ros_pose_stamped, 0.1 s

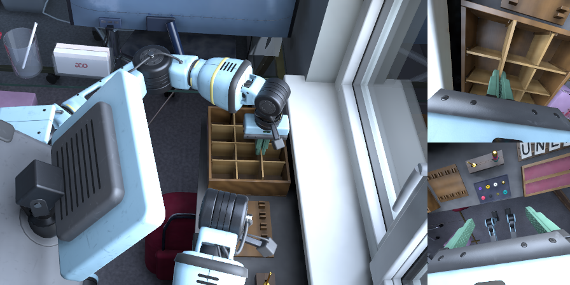R 495 -63 259, 0 0 -100, 0 -100 0, 110. L 635 372 70, 0 1 -100, -100 0 0, 3. Base. Camera 422 -515 1228, 6 61 -79, 100 -1 7
right_pose: {position: {x: 0.4945, y: -0.0631, z: 0.2588}, orientation: {x: -1.000, y: 0.000, z: -0.001, w: 0.000}}
right_gripper: {position: 0.1100}
left_pose: {position: {x: 0.6347, y: 0.3719, z: 0.0702}, orientation: {x: -0.709, y: 0.706, z: 0.003, w: 0.001}}
left_gripper: {position: 0.0028}
base: {forward: 0.0000, left: 0.0000, turn_left: 0.000}

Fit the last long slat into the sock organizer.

right_pose: {position: {x: 0.4946, y: -0.0631, z: 0.2589}, orientation: {x: -1.000, y: 0.000, z: -0.001, w: 0.000}}
left_pose: {position: {x: 0.6347, y: 0.3719, z: 0.0602}, orientation: {x: -0.709, y: 0.706, z: 0.003, w: 0.001}}
left_gripper: {position: 0.0000}
